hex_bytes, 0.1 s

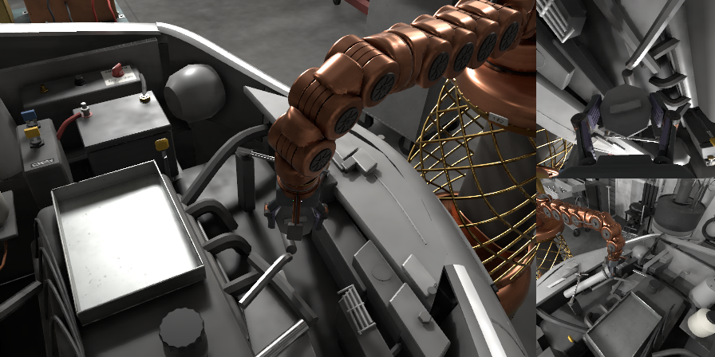R 50 654 586, 0 98 18, -100 -1 5, 74. Camera 873, 0 68 73, 100 0 0

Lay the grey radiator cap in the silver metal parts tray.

8238207977B388689E5BD
